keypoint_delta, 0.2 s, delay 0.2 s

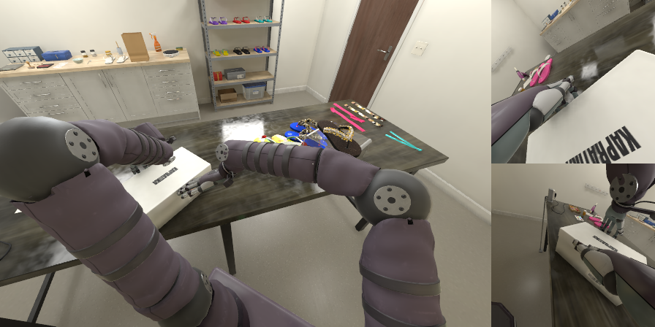R -129 572 383, -8 96 -27, -96 -1 27, 32, tips 61 118 83, 27 160 110, 4 170 117, -19 160 112, -41 133 100. L -379 567 519, 2 99 -11, 81 -8 -58, 0, tips 64 -117 83, 47 -95 123, 25 -108 155, -13 -100 135, -28 -108 120. Camera 674, 0 69 72, 100 0 0

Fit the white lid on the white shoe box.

R533479475505499498494499503t500500500i500500500m497511485r498506494l499502497 L480475518499501499499501500t497499501i499507500m500505501r501503502l500500500
